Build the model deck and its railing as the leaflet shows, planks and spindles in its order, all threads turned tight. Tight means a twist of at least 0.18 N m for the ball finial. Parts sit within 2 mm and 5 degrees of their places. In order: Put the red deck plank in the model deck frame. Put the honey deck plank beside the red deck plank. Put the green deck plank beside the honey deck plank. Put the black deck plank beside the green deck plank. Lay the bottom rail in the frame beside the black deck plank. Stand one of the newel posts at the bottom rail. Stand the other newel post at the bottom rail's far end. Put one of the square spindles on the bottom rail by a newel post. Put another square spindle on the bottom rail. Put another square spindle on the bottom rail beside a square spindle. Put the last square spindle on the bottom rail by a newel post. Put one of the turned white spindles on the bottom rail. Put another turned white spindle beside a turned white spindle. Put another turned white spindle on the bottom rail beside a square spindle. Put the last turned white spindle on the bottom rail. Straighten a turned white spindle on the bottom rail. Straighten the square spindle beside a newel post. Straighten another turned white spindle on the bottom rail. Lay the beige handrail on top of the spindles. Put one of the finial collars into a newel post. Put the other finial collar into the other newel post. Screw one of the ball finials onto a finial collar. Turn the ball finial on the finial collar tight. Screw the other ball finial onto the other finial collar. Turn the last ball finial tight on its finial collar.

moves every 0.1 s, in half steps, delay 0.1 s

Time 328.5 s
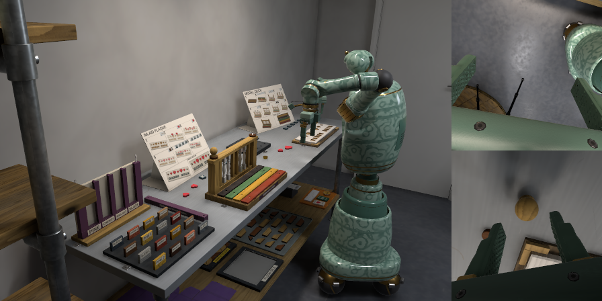C521 R668696959500600500600500497052e722632911 L591649675500600500553500585110e663581669

hold
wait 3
R502498502
hold
hold
hold
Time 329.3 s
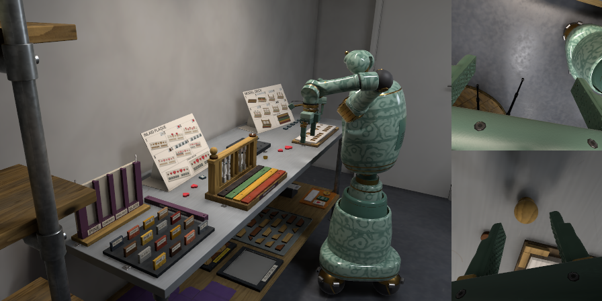C521 R668697959500600500600500497052e722632911 L591649675500600500553500585110e663581669

R498514496
R497532494
R498548496
R500554498500500502500
R500546500
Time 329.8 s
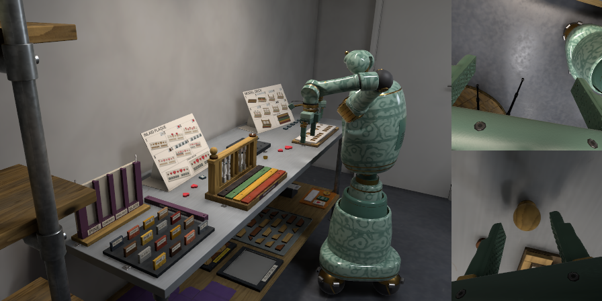C521 R667705958500600500600500497052e721634911 L591649675500600500553500585110e663581669

R502530500
R502514500
hold
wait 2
R500500500500500500473
hold
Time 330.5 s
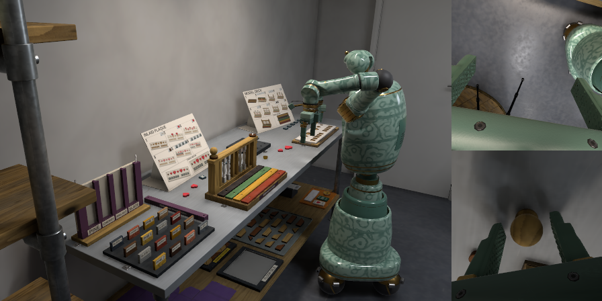C521 R667710958499600500600501497052e720637911 L591649675500600500553500585110e663581669

hold
hold
R500488498
R500468500500500500493
R500456500
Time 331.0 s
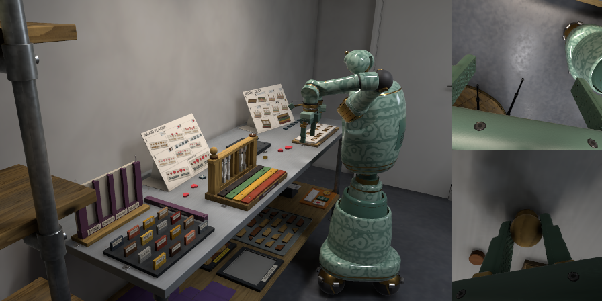C521 R667710958499600500600501497031e720637911 L591649675500600500553500585110e663581669

R500454500
R500464500
hold
hold
hold
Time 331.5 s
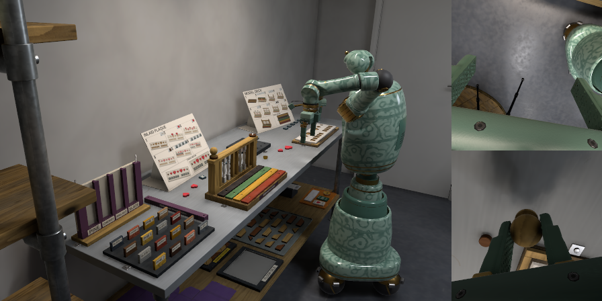C521 R667700958499600500600501497031e722634911 L591649675500600500553500585110e663581669

hold
R500476498500486500500
R498448496500470500500
R497420494500452500500
R493404489500438500500
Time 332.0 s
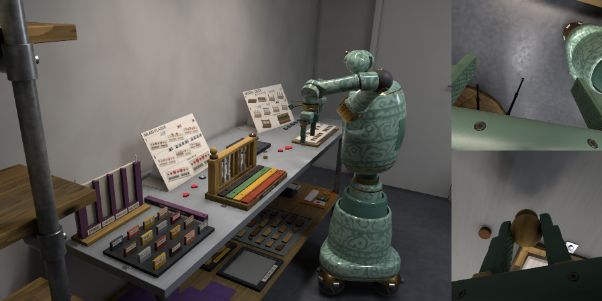C521 R667695958499600500600501508031e722631911 L591649676500600500553500585110e663581669

R486402481498430498500
R478406474498426498500
R473416469500428498500
R469420463500428500500
R466428457498428500500
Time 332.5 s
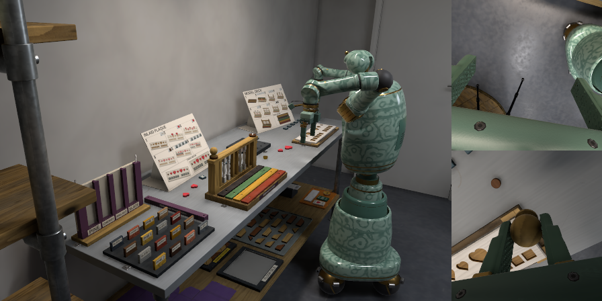C521 R663670952500600501574500567031e722622911 L591649675500600500553500585110e663581669

R462436450498428500500
R457444444498426500500
R451450439500428500500
R448456435500428500500
R444462431500428500500
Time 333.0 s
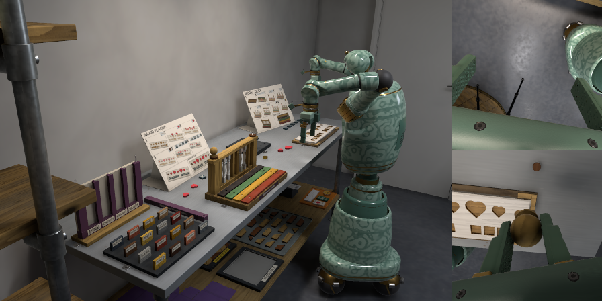C521 R652653938499600500515500599031e717613910 L591649675500600500553500585110e663581669

R440470426498428500500
R437476420498428500500
R435482418498430500500
R433486416500430500500
R431490414500432500500
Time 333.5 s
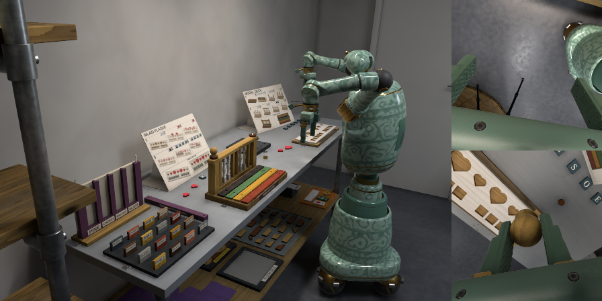C521 R636645917500600500448500586031e706606907 L591649675500600500553500585110e663581669

R431496414500434500500
R431498414498436502500
R429498413498436502500
R431500414498436500500
R431500414500438500500
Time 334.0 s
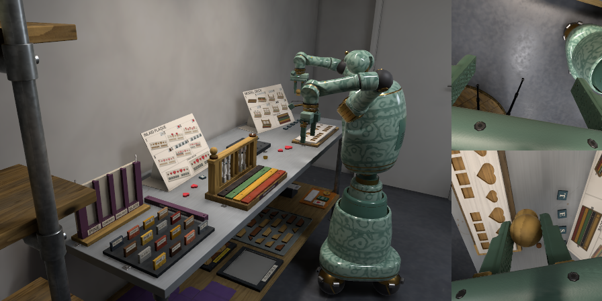C521 R617644892500600500407500537031e688602901 L591649675500600500553500585110e663581669

R431500414500436502500
R431498414500436502500
R431498414500438502500
R431500414500438502500
R431500416498438500500
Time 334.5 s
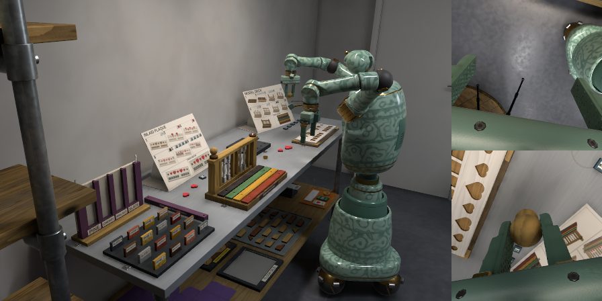C521 R599644868500600500403501478031e668599887 L591649675500600500553500585110e663581669

R435498420500440500500
R450498435500452502500
R466500459500468502500
R483500482500486502500
R496498496500496502500
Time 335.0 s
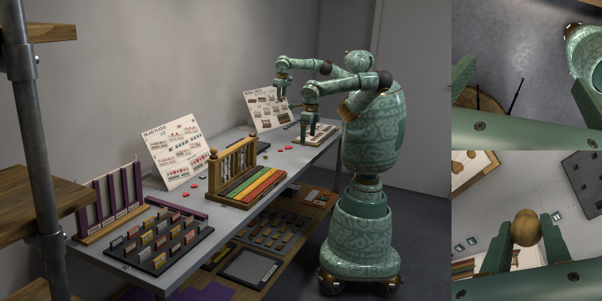C521 R584644849501600500424501435031e653599868 L591649675500600500553500585110e663581669

R500498500
hold
B500500501
B501507510
B502519527
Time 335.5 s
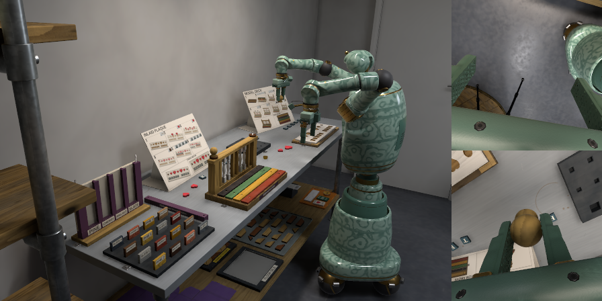C521 R583644848500600500426500433031e653599867 L591649675500600500553500585110e663581669

B502530543
B502537555
B503539558
B503537555
B502531545
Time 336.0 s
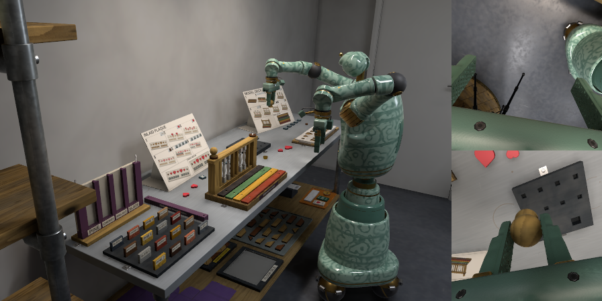C521 R563644813500600500438500422031e628599844 L599649644500600500538500593110e671581650

B502520529
B501510514
B503510515
B507519530
B511528546
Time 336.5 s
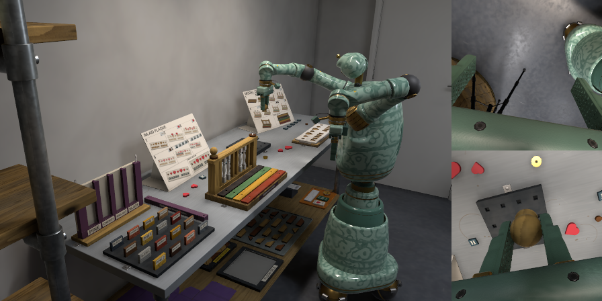C521 R554644791500600499446499416031e615599827 L608648626499600500528500596110e678581639

B513535556
B513537559
B512534554
B510527544
B506517528
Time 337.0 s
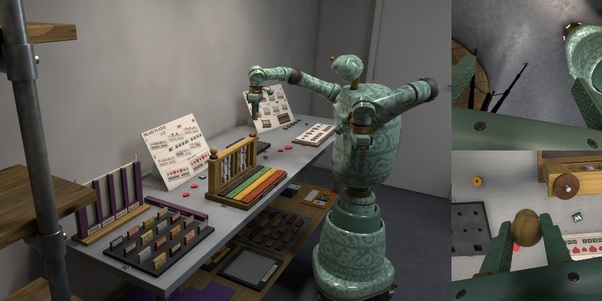C521 R537644746500600500464500407031e590599794 L623649596500600500508500600110e690581623

hold
hold
hold
hold
hold
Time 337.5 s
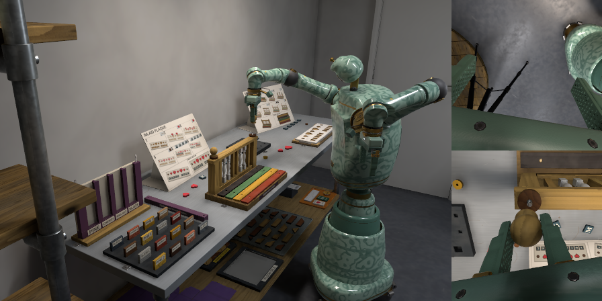C521 R535644736500600500469500405031e586599786 L628648590499600500503500600110e693581620

hold
hold
hold
hold
R498498496
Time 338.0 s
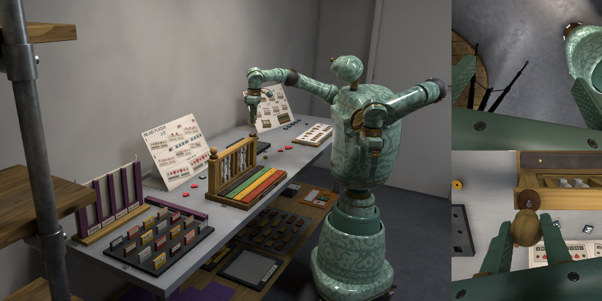C521 R535644735500600500469500405031e586599786 L628649589500600500503500600110e693581620

R496498496500500502500
R496504498
R500510500
R502508500
hold
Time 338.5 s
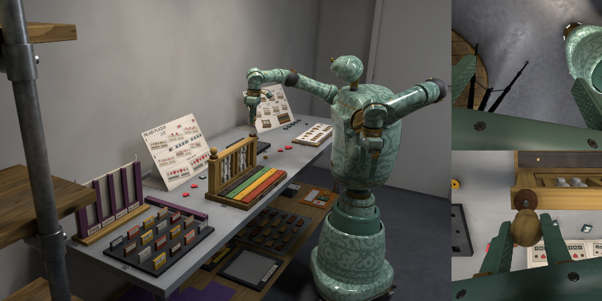C521 R534645734499600500469500405031e585600786 L628649589500600500503500600110e693581620

R500500500
hold
R500504500
R500522502498500500500
R500540502498500498500
R500546502
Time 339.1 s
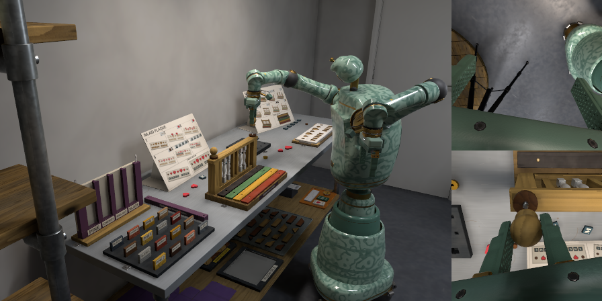C521 R534648734499600499469499405031e585601787 L628649589500600500503500600110e693581620

R502540500500500498500
R502522500
hold
hold
hold
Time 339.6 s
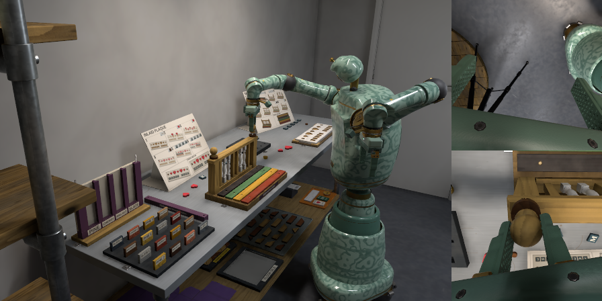C521 R534656735501600499469499405031e583606788 L628649589500600500503500600110e693581620

R500504502
R500508502
R502512500
R502510500
R500506500
hold
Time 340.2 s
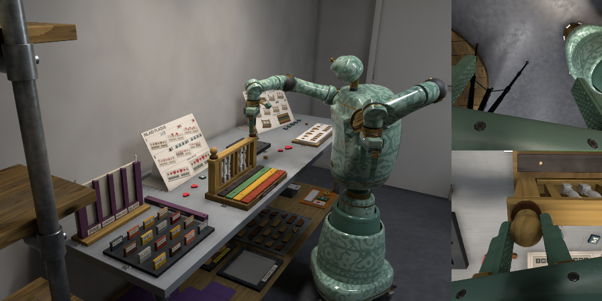C521 R534658735501600499469499405031e583607788 L628649589500600500503500600110e693581620

hold
R500504500500548500500
R500504500500596500500
R500504500500612500500
R500504500500614500500
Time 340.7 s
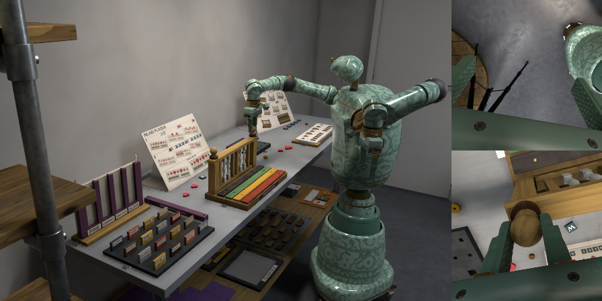C521 R534658735501600499438500421031e583607788 L628649589500600500503500600110e693581620

R500504500500614500500
R500504500500614500500
R500504500500614500500e494518501
R500504500500614500500
R500504500500614500500
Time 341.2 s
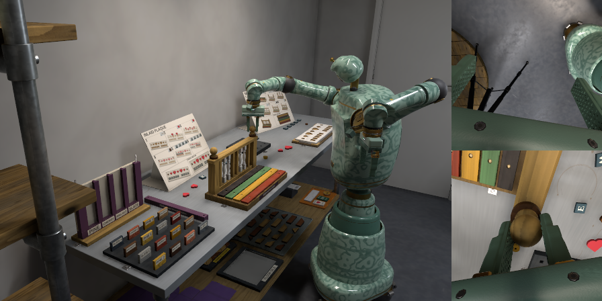C521 R534658735500600499401501517031e582610789 L628649589500600500503500600110e693581620

R500504500500614500500
R500504500502614498500
R500504500500614498500
R500504500500614500500
R500504500500614500500
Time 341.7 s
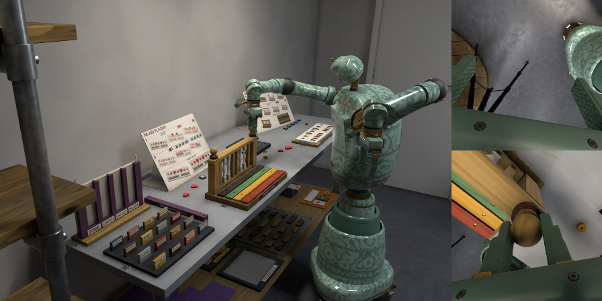C521 R534658735501600499468501595031e581612789 L628649589500600500503500600110e693581620

R500504500500614498500e496520498
R500504500500614498500
R500504500502614500500
R502504500502614500500
R500504500500616500500
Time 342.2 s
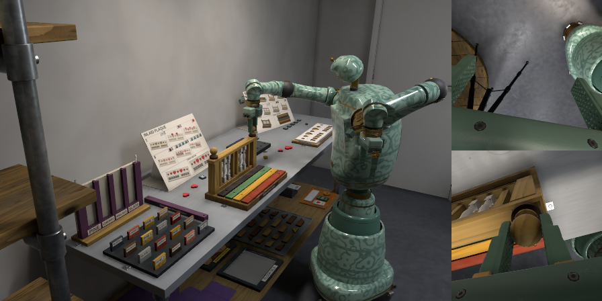C521 R534658735501600499568500574031e581616789 L628649589500600500503500600110e693581619

R500504502500614498500
R500504502500614498500
R502504500500614498500
R502504500500614498500
R502502500500614498500
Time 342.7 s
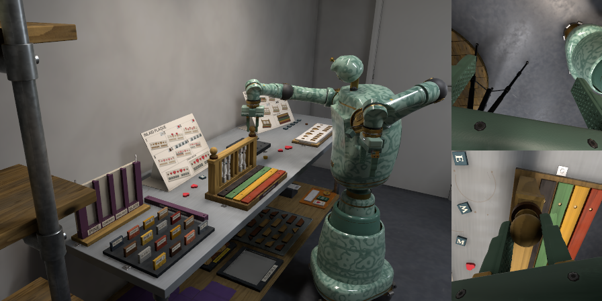C521 R534658735501600499597499475031e580619788 L628649589500600500503500600110e693581619

R502502500500614498500
R502502500500606498500
R502502500500568498500
hold
R502502500500504500500
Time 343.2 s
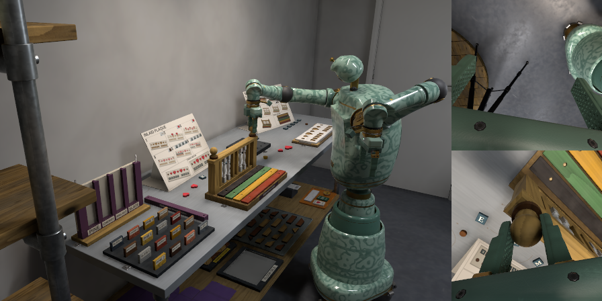C521 R534658735501600499538499408031e580623788 L628649589500600500503500600110e693581620

hold
hold
R500502500500500498510
R500502500500500498509
hold
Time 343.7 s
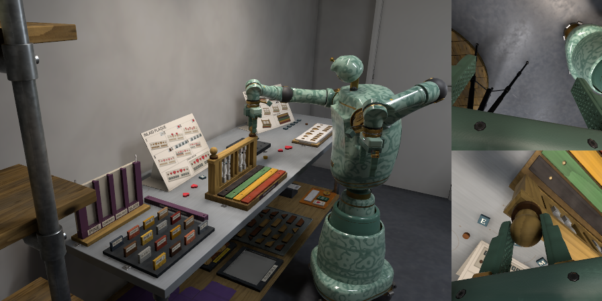C521 R534658735501600499537499407031e580623787 L628649589500600500503500600110e693581620

hold
hold
hold
R502500500500492500500
R502500500500454500500
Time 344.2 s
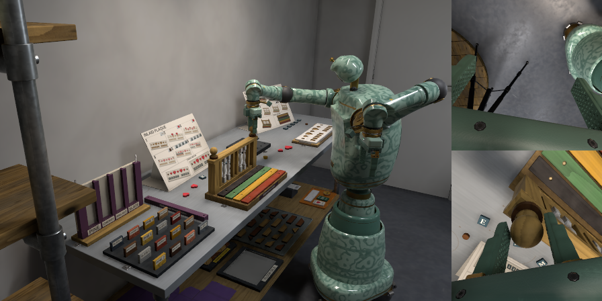C521 R534659735501600499537499407040e580623787 L627649589500600500503500600110e693581620

R500498502498414500500
R500498502498396500500
R502498500500394502500
R502498500500394502500
R500498500500394500500
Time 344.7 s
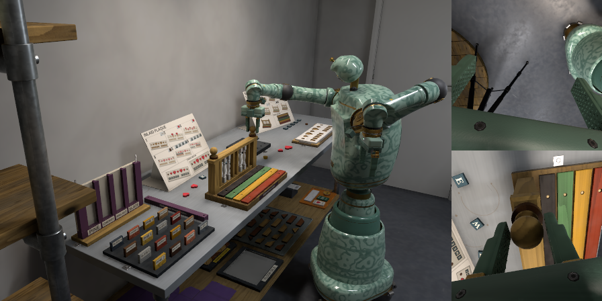C521 R534659735501600500594499466040e580619788 L628649589500600500503500600110e693581619

R500500500500392500500
R500498500498394500500
R502498502498394500500
R500498500500392500500e502492498
R500500500500392500500
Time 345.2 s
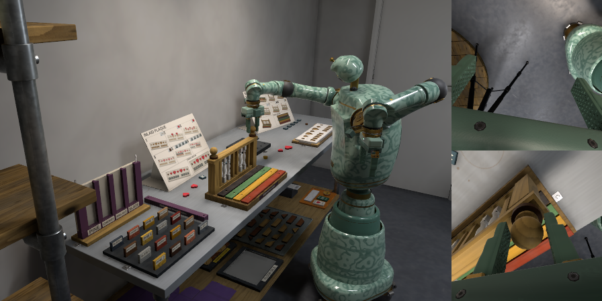C521 R534659735501600499578499562040e581615789 L628649589500600500503500600110e693581620

R500500500500392500500
R502498502498392502500
R502498500498392502500
R500500500500394500500
R500500500500392500500
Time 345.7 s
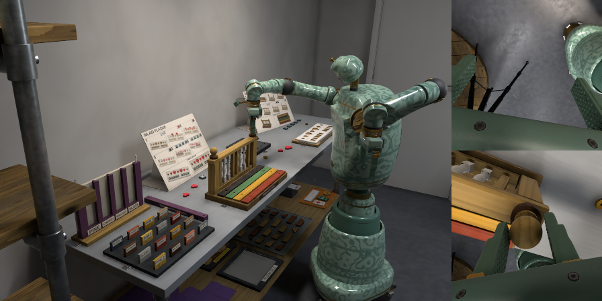C521 R534659735501600500487500599040e581612789 L628649589500600500503500600110e693581620

R500498500498392500500
R500498500498392500500
R500498500500394502500
R502498500500394502500
R502500502500394500500e500500502
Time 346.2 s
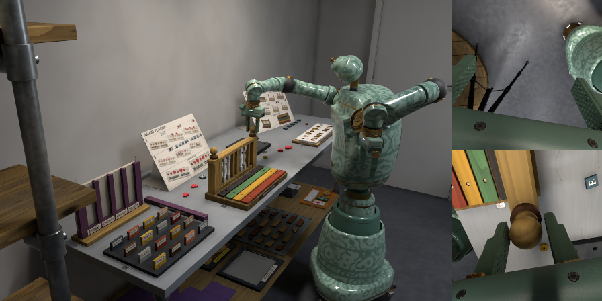C521 R534659735500600500408500540040e582609789 L628649589500600500503500600110e693581620

R500500500498392500500
R500500500498392500500
R502498500500394500500
R502498500500394500500
R500498500500400500484
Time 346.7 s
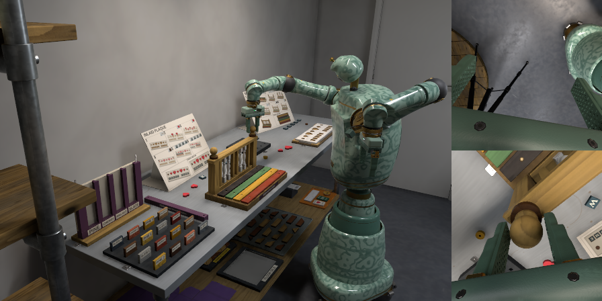C521 R534659735501600499418500443040e583608789 L628649589500600500503500600110e693581619

R500498500500438500500
R500500500500478500500
hold
R502500500500508500500
R502500500500546500490
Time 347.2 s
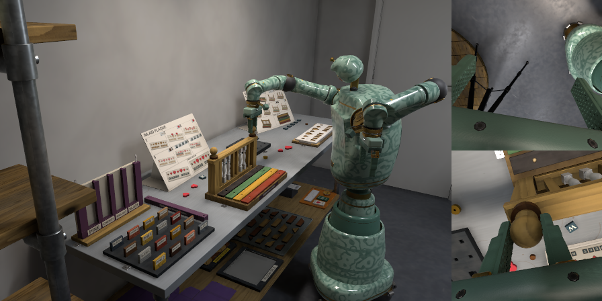C521 R534659735501600499445500417032e583607788 L628649589500600500503500600110e693581619

R500500502500586500500
R500500502500606500500
R500500500500608500500
R502500500502606500500
R500500500502608500500e496516500
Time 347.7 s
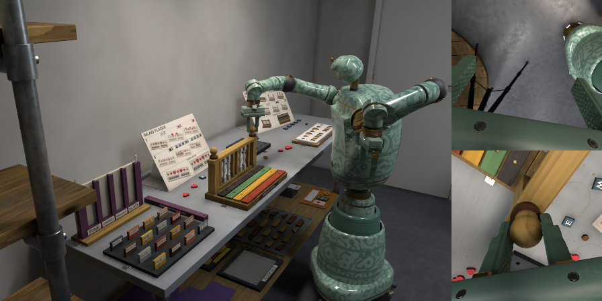C521 R534659735500600499401500486031e583608789 L628649589500600500503500600110e693581619

R500500500500608500500
R500500500500608500500
R502500500500608500500
R502500500500608500500
R502500500500606500500
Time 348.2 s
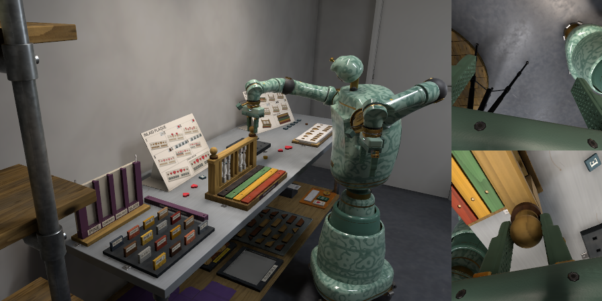C521 R534659735500600500437500577031e582611789 L628649589500600500503500600110e693581620

R500500500500606498500
R500500500500608498500
R502500500500608500500
R502500500500608500500
R500500500500608500500
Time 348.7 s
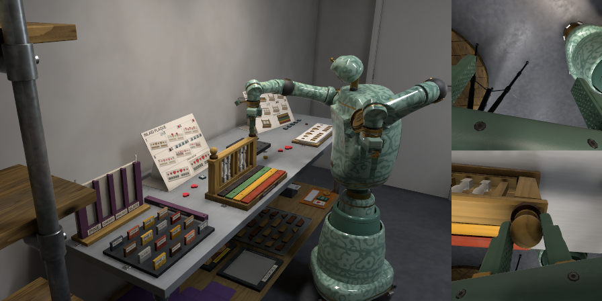C521 R534659735501600500533500594031e581613789 L628649589500600500503500600110e693581620

R500500500500608500500
R500500500500608500500
R502500500500606500500e496520500
R502500500500608500500
R500500500500608500500
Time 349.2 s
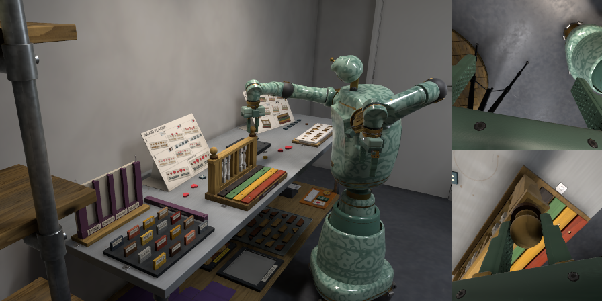C521 R534659735501600499598499520031e581616789 L628649589500600500503500600110e693581620

R500500500500606500500
R502500500500606500500
R502500500500606500500
R500500500500608498500
R500500500500600498500
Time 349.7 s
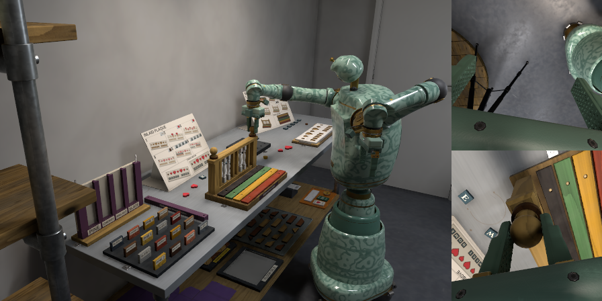C521 R534659735501600499569499427031e580620789 L628649589500600500503500600110e693581619

R502500500500562500500
R502500500500522500500
hold
hold
R502500500500498500510
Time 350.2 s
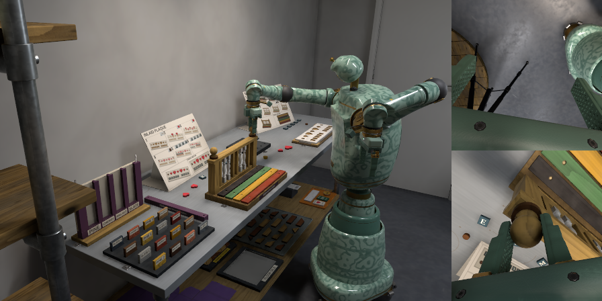C521 R534659735501600499536499407031e580622788 L628649589500600500503500600110e693581619

R502500500500500500509
R500500502
hold
R500500500500474500500
R502498500500430500500
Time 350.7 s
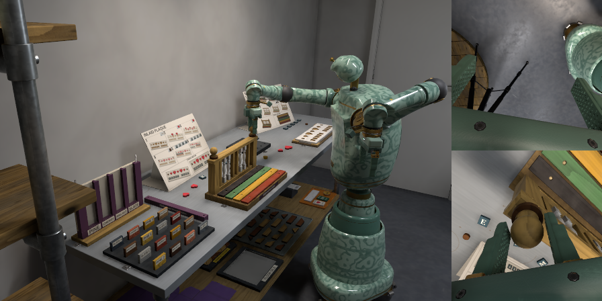C521 R534659735501600499538499408040e580622788 L628649589500600500503500600110e693581619

R502498500498402500500
R500498500498394500500e500490500
R500500500500392500500
R500500500500392500500
R502498500500392500500
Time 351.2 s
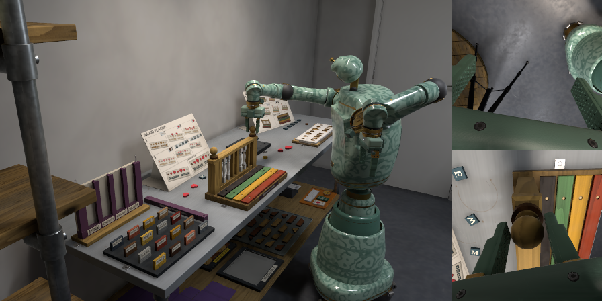C521 R534659735501600499597499476040e580619788 L627649589500600500503500600110e693581620

R502498502500392502500
R500498502498394502500
R500498500498394500500
R500498500500392500500
R502498500500394500500
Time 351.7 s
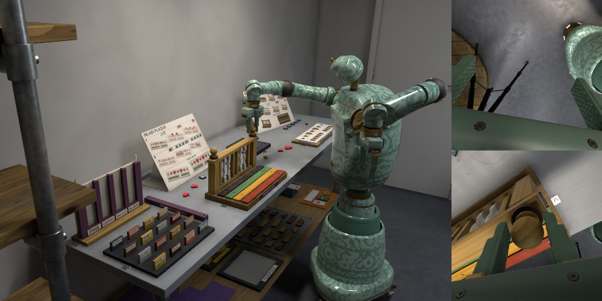C521 R534659735501600499571500571040e581615789 L627649589500600500503500600110e693581620

R502498500500394500500
R500500500500392500500e502496500
R500500500498392502500
R500498500498392500500
R502498502500394500500
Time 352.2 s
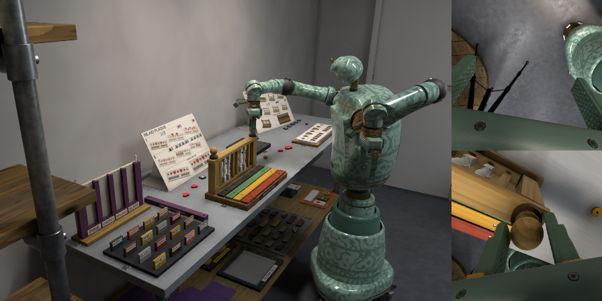C521 R534659735501600499476501597040e581612789 L627649589500600500503500600110e693582620

R502500500500394500500
R500498500498394500500
R500498500498392500500
R500498500500392502500
R500500500500392502500
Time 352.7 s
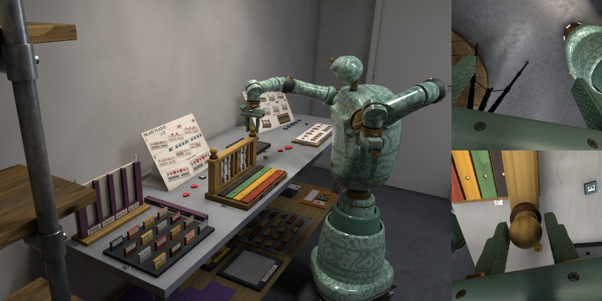C521 R534659735501600499405501531040e582609789 L627649589500600500503500600110e693582620

R502500500500392500500
R502498500498394500500
R500498500498394500500
R500500502500394500500
R502500500500416500484
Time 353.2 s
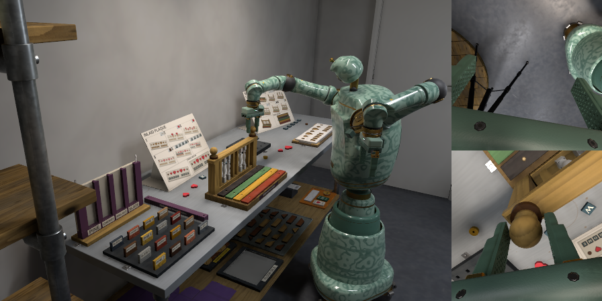C521 R534659735500600499424500435040e583607789 L628649589500600500503500600110e693582620

R502498500500460500500
hold
hold
R500498500500526500500
R500498500500568500500e496510500
